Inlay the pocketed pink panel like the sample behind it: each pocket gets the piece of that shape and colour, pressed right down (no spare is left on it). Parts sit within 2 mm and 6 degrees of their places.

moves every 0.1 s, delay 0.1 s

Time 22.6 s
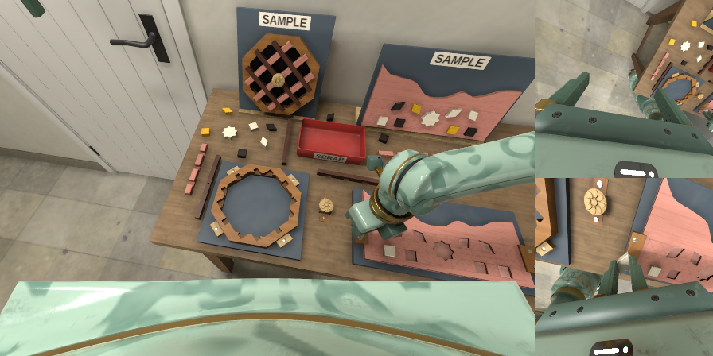C560 R552628289499600500594501535020e618541284 L395550350501600499600499500110e381512281 E500560

R556500495500482499500e536500433
R556500495500483499500
R556500495500483499500
R556501495500482500500
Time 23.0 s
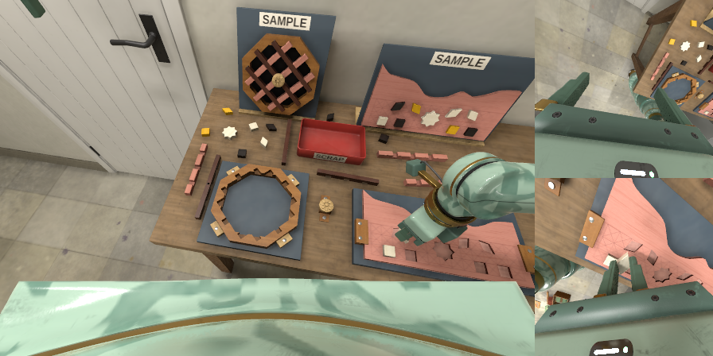C560 R573627288499600500584501555020e634541256 L395550350501600499600499500110e381512281 E500560

R556500495500482500500
R555500496500482499500
R555500496500482499500
R554501496500483499500
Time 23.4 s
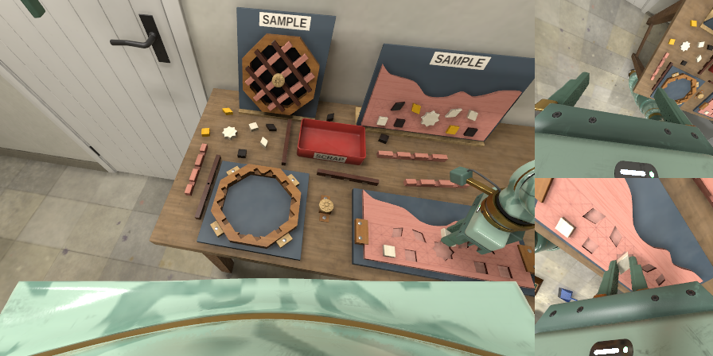C560 R596627286499600500567501574020e637539234 L395550350501600499600499500110e381512282 E500560

R552503495500484500500e497499473
R546506496500485500500e497501482
R531511497501489499500
R516515498500493499500
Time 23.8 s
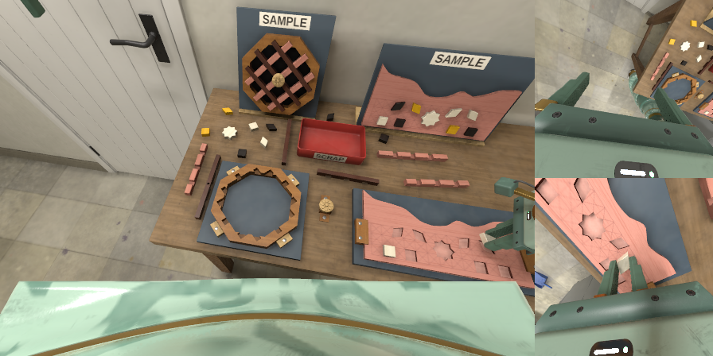C560 R618628284499600500548501588020e637538223 L395550350501600499600499500110e381512281 E500560

R505512499500497499500
hold
hold
hold
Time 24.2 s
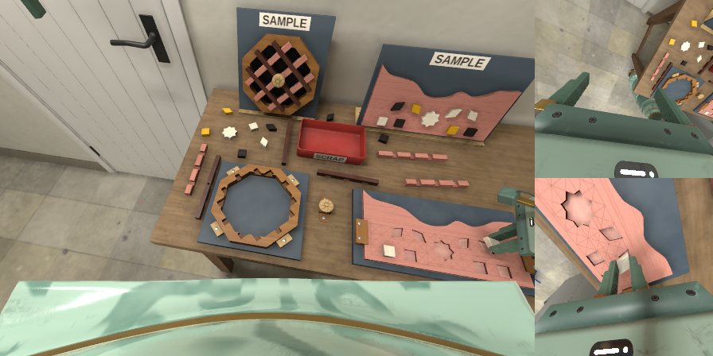C560 R625634284500600500541500591020e637539224 L395550350501600499600499500110e381512281 E500560

hold
hold
R502505500
R503509500
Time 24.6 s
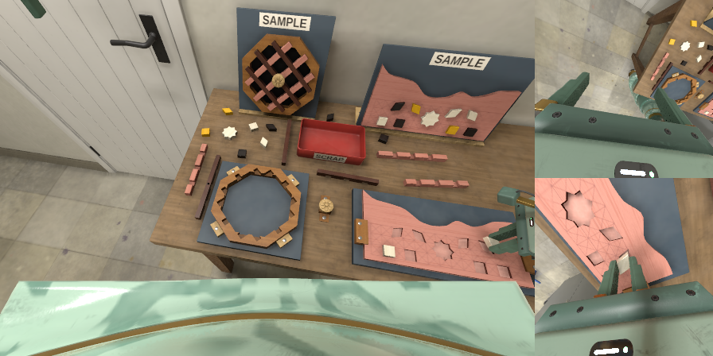C560 R625634284500600500541500591020e637539224 L395550350501600499600499500110e381512281 E500560

R502509500
R501506499
R500505499
R500504500
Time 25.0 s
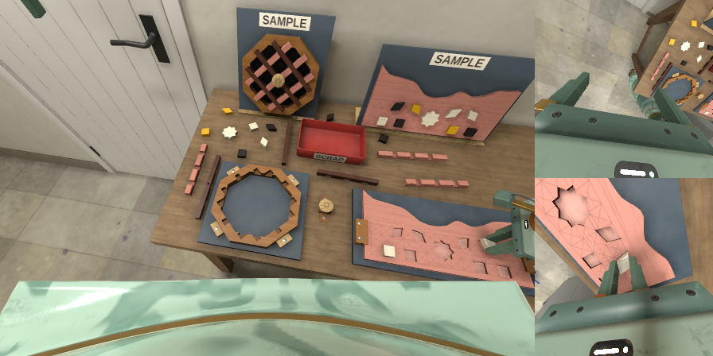C560 R625637284500600500541500591020e637539226 L395550350501600499600499500110e381512281 E500560

R500504500
R500503500
R500503500
hold
hold
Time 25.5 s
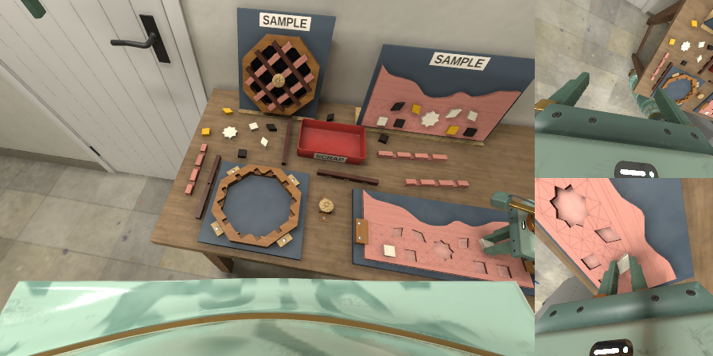C560 R626638284501600500541500591020e638539228 L395550350501600499600499500110e381513282 E500560

R500505500
R500507500
R501508500
R501509500
hold
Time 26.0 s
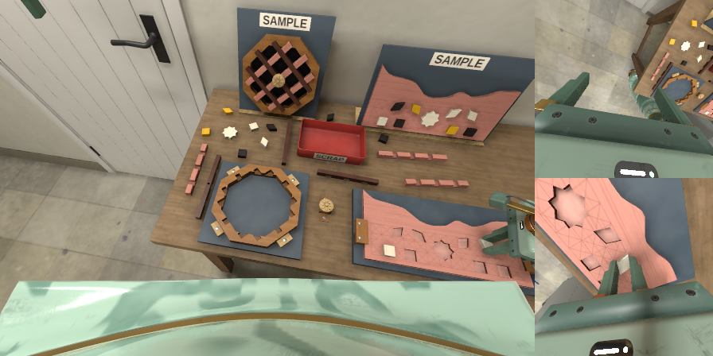C560 R626639284501600500541500591020e638539228 L395550350501600499600499500110e382513282 E500560

hold
hold
R501503501
R501501501500500500510
R501500502500500500507
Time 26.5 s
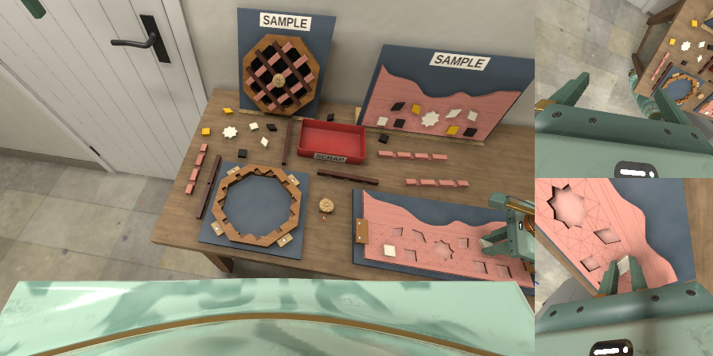C560 R626640284500600500541500591020e638539229 L395550350501600499600499500110e382513282 E500560

hold
hold
R499497499
R499488501500502501500
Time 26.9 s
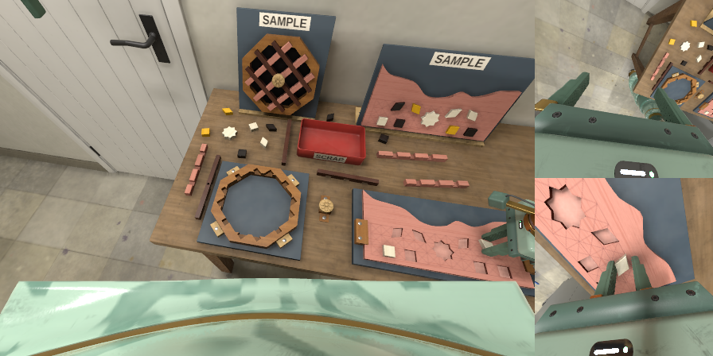C560 R626640285500600500541500591027e637539229 L395550350501600499600499500110e381512281 E500560

R498479505500506501503
R492477515501511501500
R487481525501515501505
R483487532501517502500
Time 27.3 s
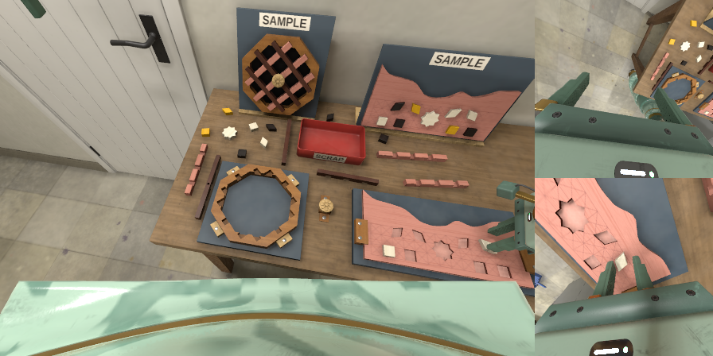C560 R625634286499600500546500589030e637538227 L395550350501600499600499500110e381512282 E500560

R482493535501517502500
R482497535502517502500
R482498535502517502505
R482499535502518501500
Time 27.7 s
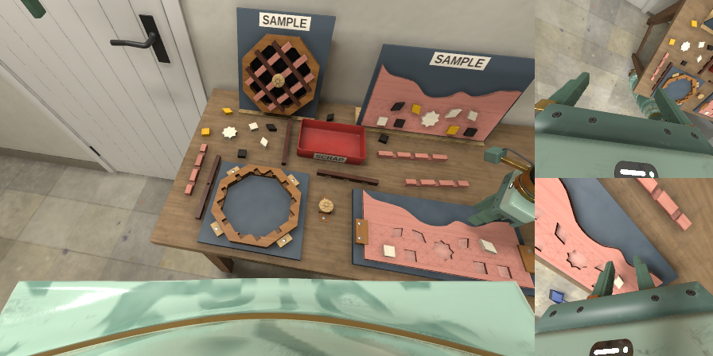C560 R617629301497600503568500573032e637539238 L395550350501600499600499500110e381512281 E500560

R482499536502518501500
R482499536502517501500
R482499536502517501500
R482499535503517501500
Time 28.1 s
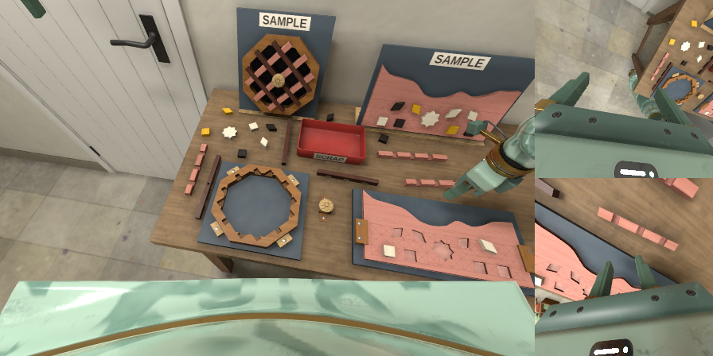C560 R609629316496600506585500553037e635540253 L395550350501600499600499500110e381512281 E500560

R482499535503517501503
R483499535503517501500
R483499536503517501500e485499531
R483499536503517500500
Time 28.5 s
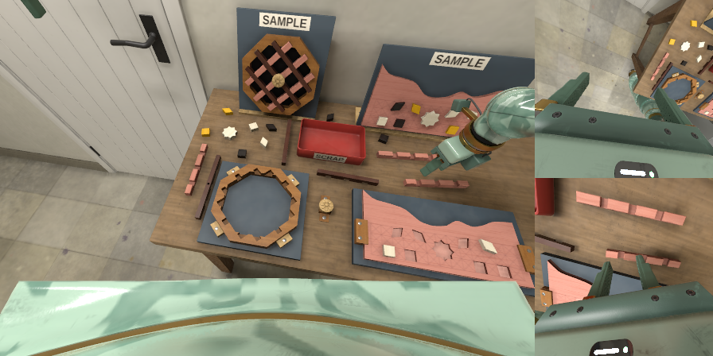C560 R601628331496599510595500531040e630541266 L395550350501600499600499500110e381512281 E500560

R483498536502518500500
R482498535502518500500
R483498535503517500500
R483499535503517500500
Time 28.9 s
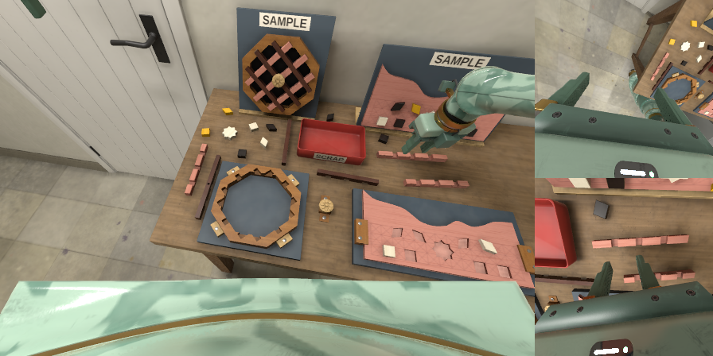C560 R594628346499599513600500505040e622541279 L395550350501600499600499500110e381512281 E500560

R484501535503516499500
R488510532502510499500
R493519526
R498522517
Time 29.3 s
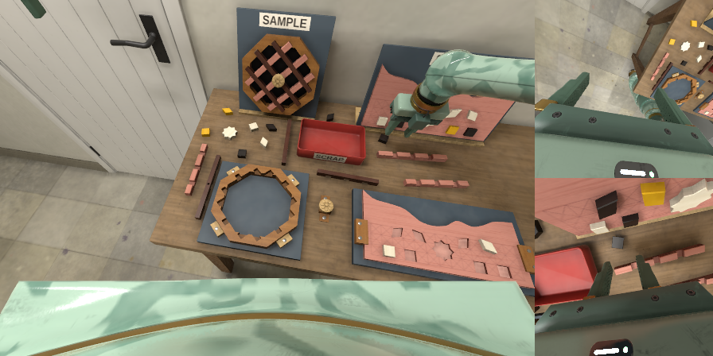C560 R587629361503599516599500484040e611544291 L395550350501600499600499500110e381512281 E500560

R501517510
R502509504
hold
R501500499
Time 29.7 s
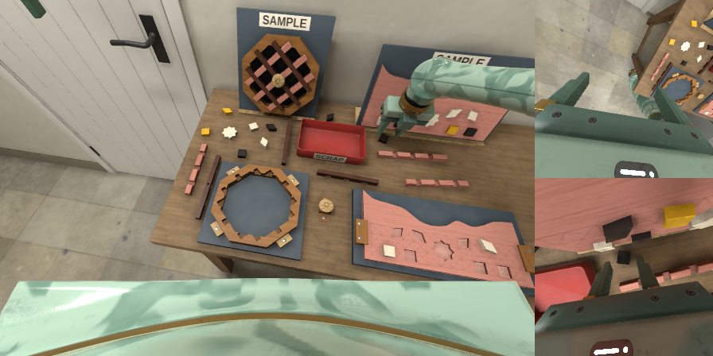C560 R587636366502599516599500484040e605549295 L395550350501600499600499500110e381512281 E500560

hold
hold
hold
R500505501501501500500
R499510502
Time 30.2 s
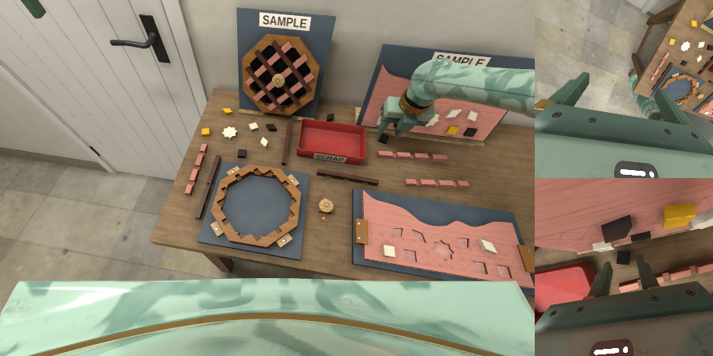C560 R587637366502599517599500484040e605549295 L395550350501600499600499500110e381512281 E500560

R499513501
R500511501
R500509500
R500506500
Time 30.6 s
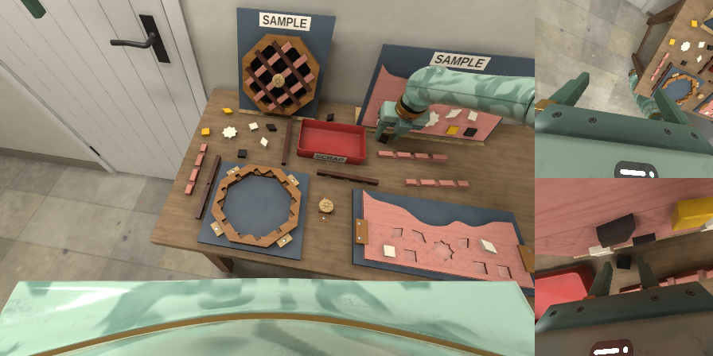C560 R587641367503598517599500483040e603553295 L395550350501600499600499500110e381512281 E500560

R500504500
hold
hold
hold
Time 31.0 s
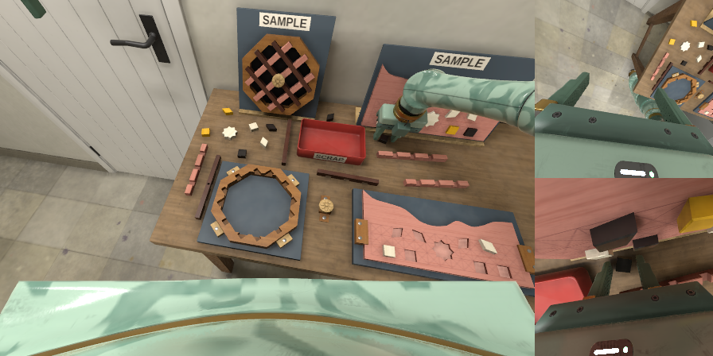C560 R587643367503598517599500483040e602554296 L395550350501600499600499500110e381512281 E500560

hold
R500499499
R500498499
hold
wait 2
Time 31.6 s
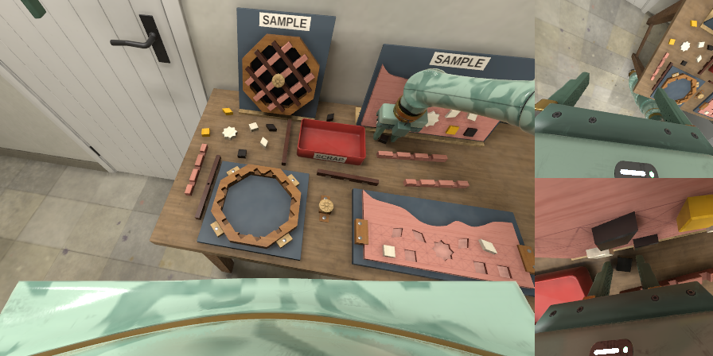C560 R587643367503598517599500483040e602554295 L395550350501600499600499500110e381512281 E500560

R500501500500500499460
hold
hold
hold
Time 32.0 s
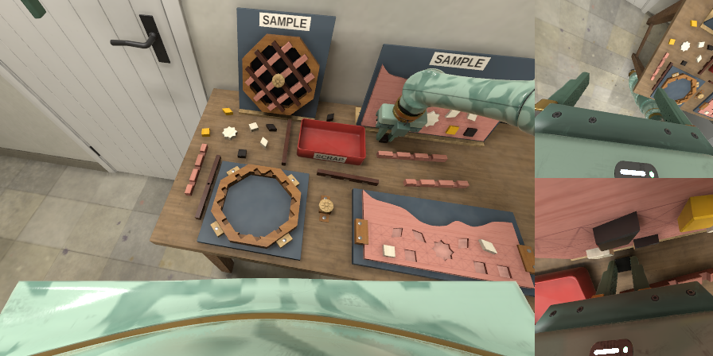C560 R587643367503598517599500483023e602554296 L395550350501600499600499500110e381512281 E500560

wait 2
R500493499499500500500e501493502
R500486497
R499483485
R498487470
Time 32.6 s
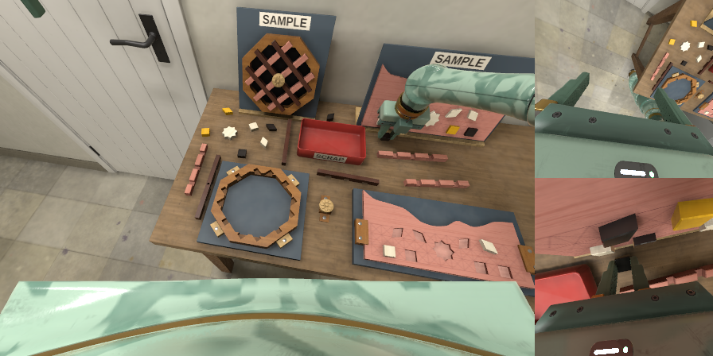C560 R587639366504599517599499483023e603551296 L395550350501600499600499500110e381512281 E500560

R497492457500500501500
R497497451
R497500450
R496503453e521494477
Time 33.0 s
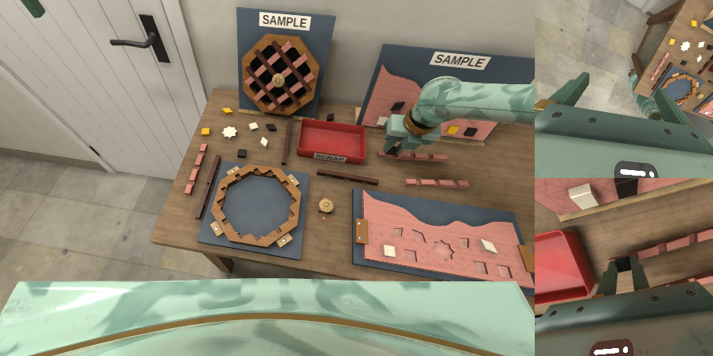C560 R586637348503598517599500483023e615545287 L395550350501600499600499500110e381512282 E500560

R497510466e511499487
R499516481
R500516493
R500510498500500500515
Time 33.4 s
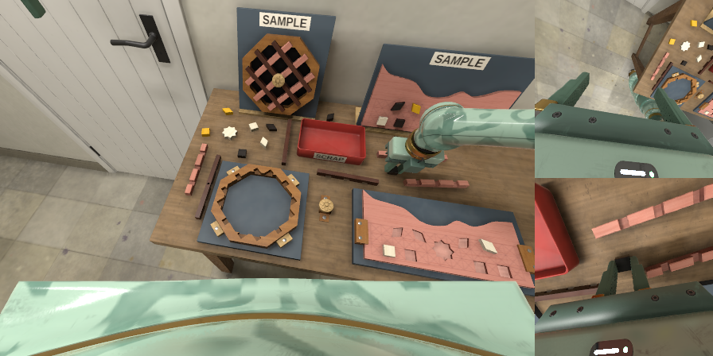C560 R585642337503599517599500483023e620545281 L395550350501600499600499500110e381512282 E500560

hold
hold
hold
R500499500499500500500
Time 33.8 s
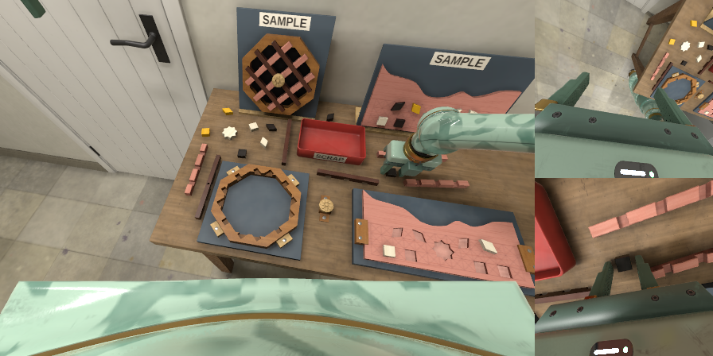C560 R585643336503599517599500483038e620546281 L395550350501600499600499500110e381512281 E500560

R500493500495500501500
R500486500491500502500
R500482499489500502500
R500484499489500502500
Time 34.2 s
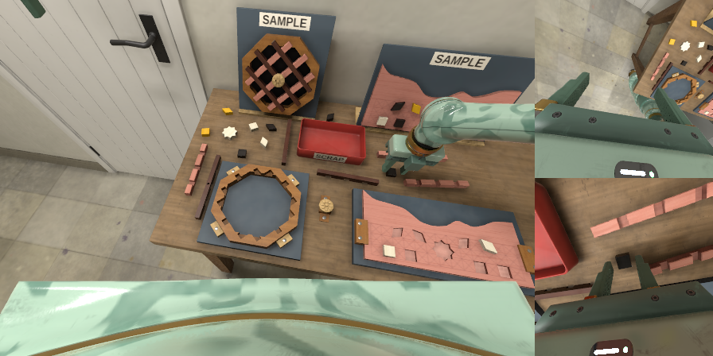C560 R585640336502600508599500483038e619545282 L395550350501600499600499500110e381512281 E500560

R500489500492500501500
hold
R500499499
hold
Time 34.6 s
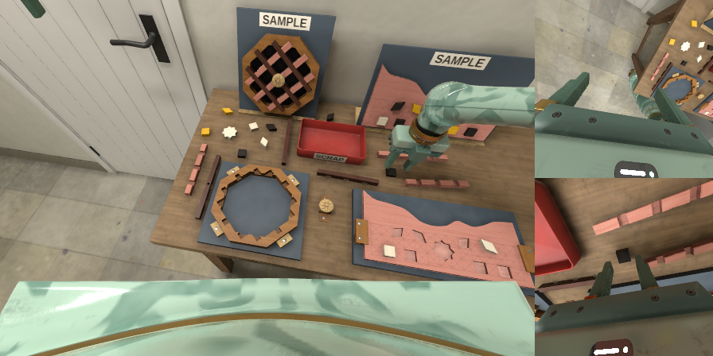C560 R585636336500600499599500483038e618543284 L395550350501600499600499500110e381512281 E500560

hold
R500500500501500500500
R500500500501499500500
hold
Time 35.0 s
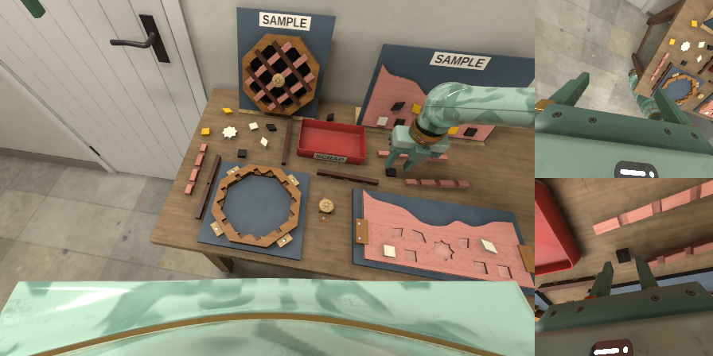C560 R585636336500600500599500483038e618543284 L395550350501600499600499500110e381512281 E500560

hold
R500505500
R500511500500499501500
R499513500
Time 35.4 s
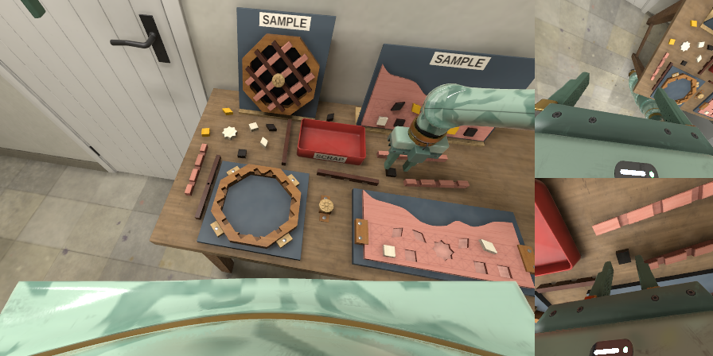C560 R585638336500600500599500484038e618543284 L395550350501600499600499500110e381512281 E500560

R500512500
R500510499
R500507499
R500503500
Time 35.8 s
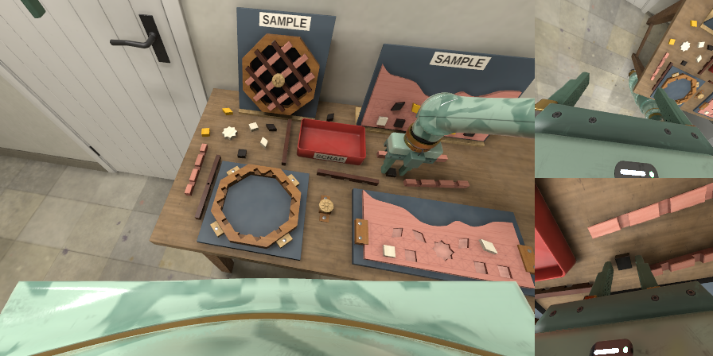C560 R585643336499600500599501485038e617546285 L395550350501600499600499500110e381512281 E500560

hold
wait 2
R500500500500500500462
hold
hold
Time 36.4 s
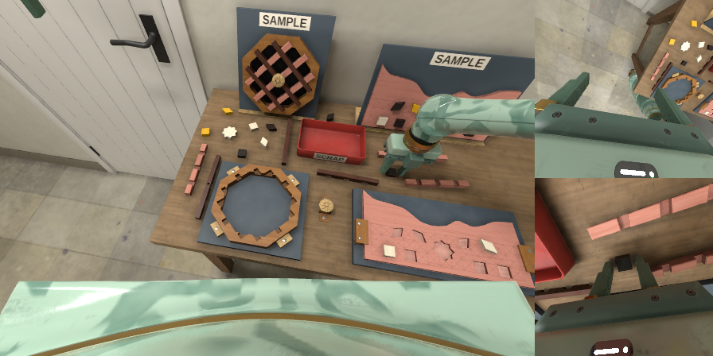C560 R585643336499600500599501485034e616547285 L395550350501600499600499500110e381512281 E500560

R500499499
hold
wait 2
R500486499
R502472497
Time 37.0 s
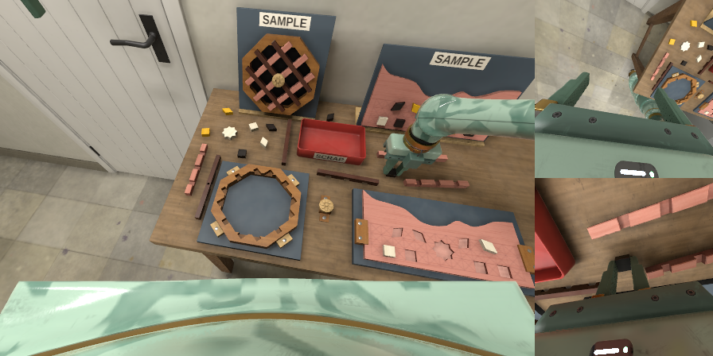C560 R585643336499600500599501485023e616547285 L395550350501600499600499500110e381512281 E500560

R509464486
R518466472500501500500e526479468
R525477460e529484458
R529489454
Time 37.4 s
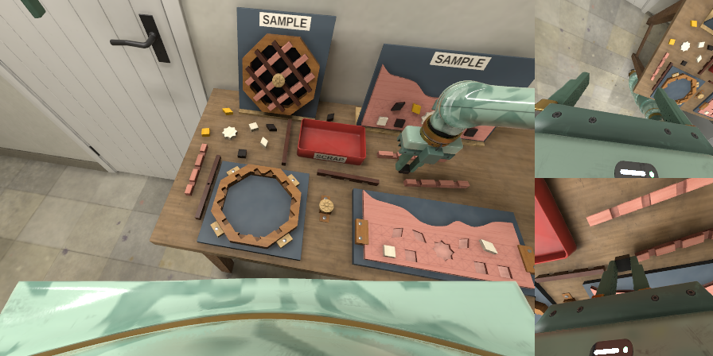C560 R589630331500600501599500485023e624539277 L395550350501600499600499500110e381512281 E500560

R531497452
R532499451
R532500451
R532500451499501500500
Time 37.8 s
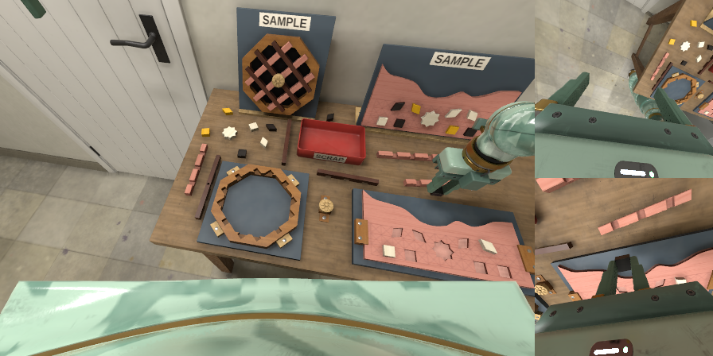C560 R601627312500600501599501484023e634538256 L395550350501600499600499500110e381512281 E500560

R531500452
R531500452
R531500453e497503440
R531501453e493504442
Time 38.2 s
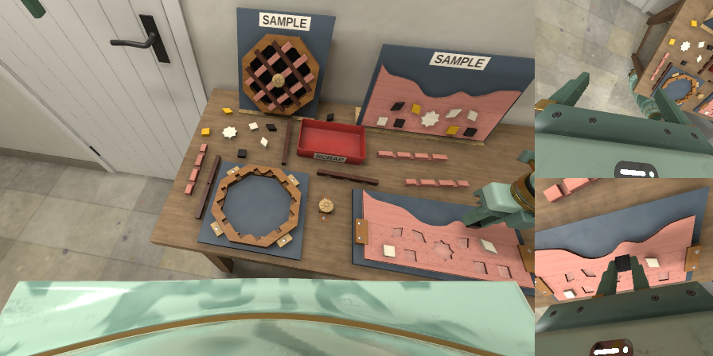C560 R615628292499600501599501483023e637539231 L395550350501600499600499500110e381512281 E500560

R529504456500501499500e490503449
R526508461e490500460
R517515474
R509519487
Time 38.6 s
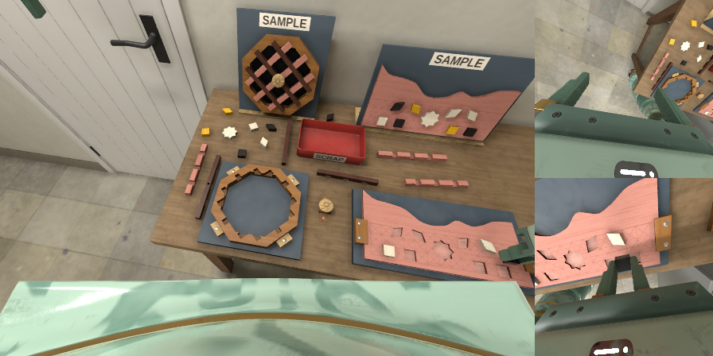C560 R627629274500600501598500483023e634540209 L395550350501600499600499500110e381513282 E500560

R503513496
hold
hold
hold
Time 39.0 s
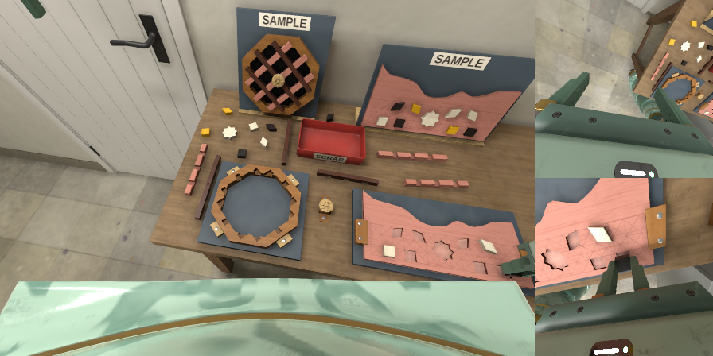C560 R630635270500600500598500483023e634540209 L395550350501600499600499500110e381512281 E500560

R500502500e503497505
R500505500e503495507
R500506500e502496508
R500505499e501496506
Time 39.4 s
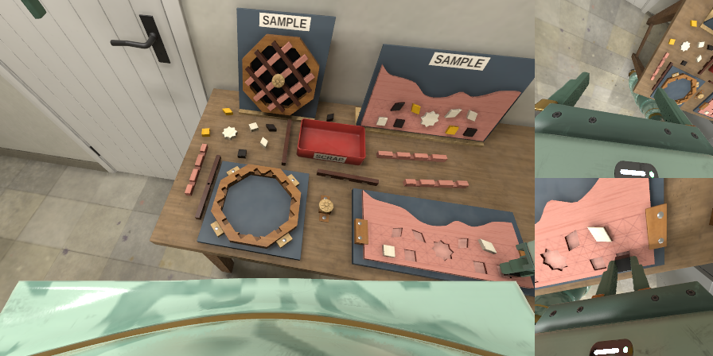C560 R629636270500600500598500483023e634539210 L395550350501600499600499500110e381513282 E500560

R500504499e501495507
R500504500e502495507
R500504500e502496507
R500503500
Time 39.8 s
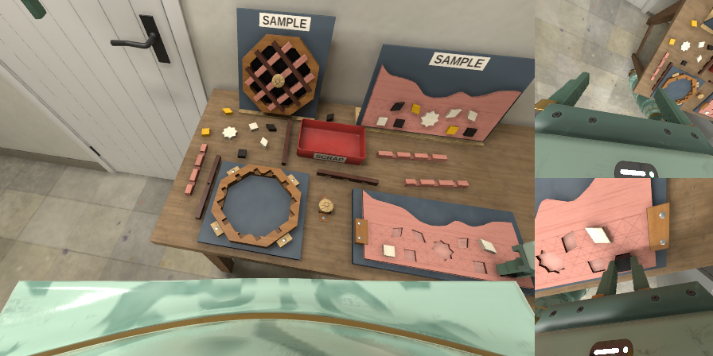C560 R629638270500600500598500482023e635537213 L395550350501600499600499500110e381513282 E500560

hold
R500502499
hold
hold
R500504499
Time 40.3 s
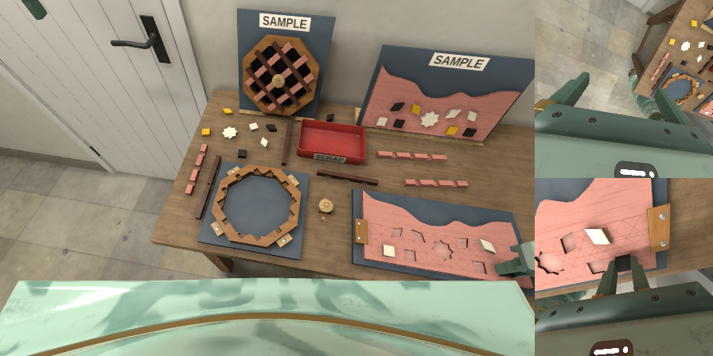C560 R630639270501600501598500483023e636537215 L395551350501600499600499500110e381513282 E500560

R500507499
R500508499
R500509499
hold
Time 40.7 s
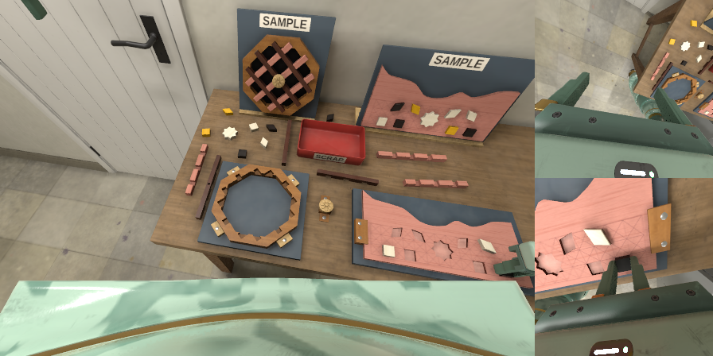C560 R630640271501600501598499483023e636537216 L395551350501600499600499500110e382513282 E500560

hold
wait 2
R500504499
R499501499499500501510
R499501499500500501507
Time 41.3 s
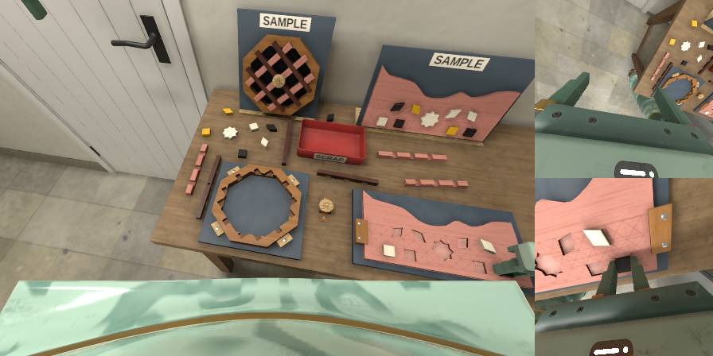C560 R630640271501600501598499483023e636537216 L395551350501600499600499500110e381513282 E500560

hold
hold
R500498500499499500500
R499487502499497500500
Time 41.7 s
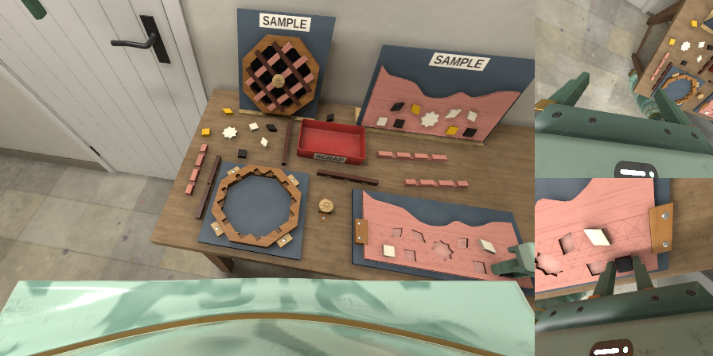C560 R629640270500600501598500483030e636537216 L395551350501600499600499500110e381513282 E500560

R496475506500494500507
R486470517500489500500
R476471529500484500507
R470477538500482500500
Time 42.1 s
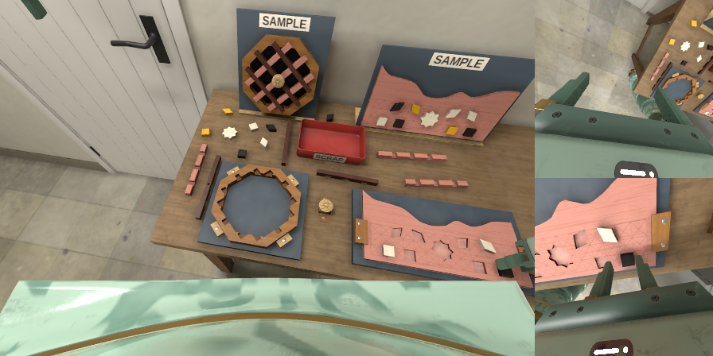C560 R627632274500600500600500492037e635536214 L395550350501600499600499500110e381513282 E500560

R469483540499481500500
R469486539499482501500
R471488536500484501500
R477491529500488500500
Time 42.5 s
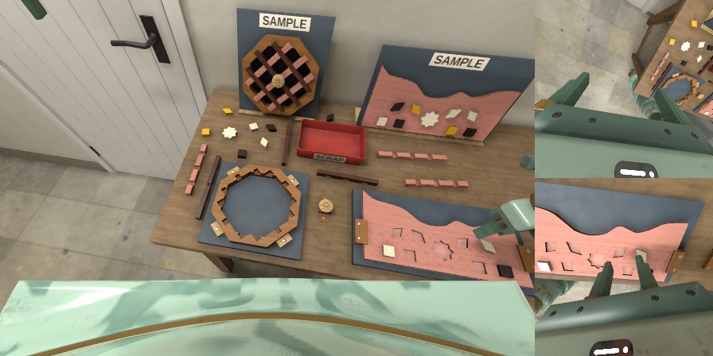C560 R616625287500600499599500515038e637537228 L395551350501600499600499500110e381513281 E500560

R483493521500493500500
R491496511
R497498504
hold
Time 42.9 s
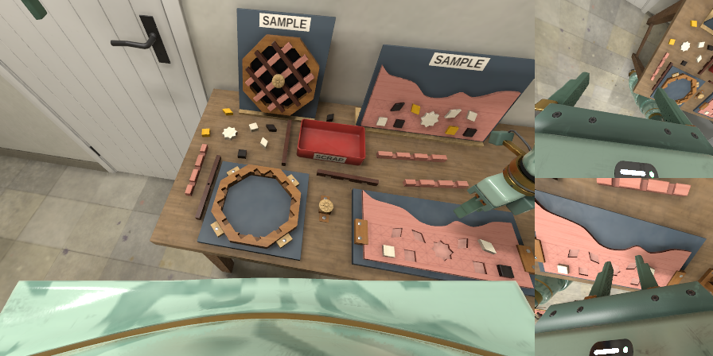C560 R606621299500600499596501530038e637538239 L395551350501600499600499500110e381513281 E500560

hold
R500500499500499500500
B500499495
B501497485
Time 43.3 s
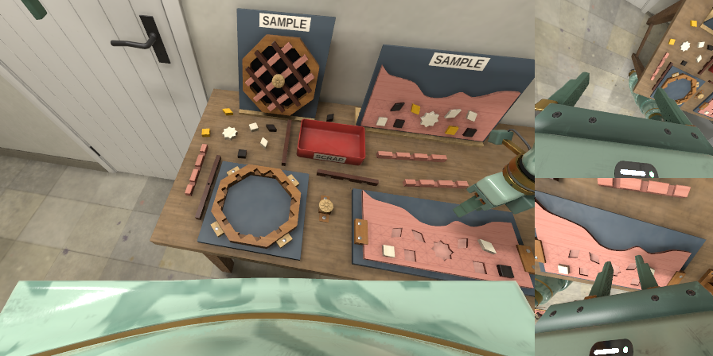C560 R606621299500600499595501530038e637538239 L395551350501600499600499500110e381513281 E500560

B501495474
B502493464
B502491454
R500500500 B503489444
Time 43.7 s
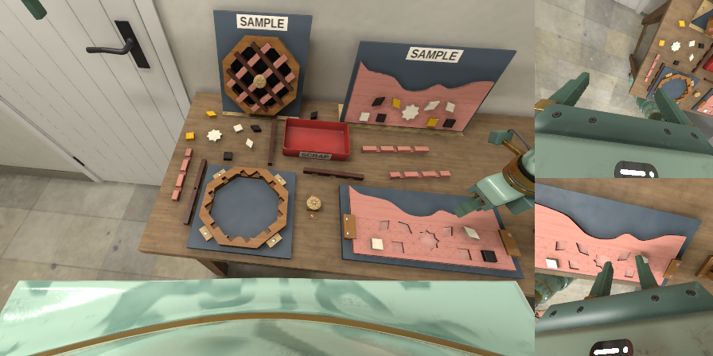C560 R606621299500600499595501530038e637538241 L395551350501600499600499500110e380513279 E500560

B503487437
B503486430
B503485425
B503485421
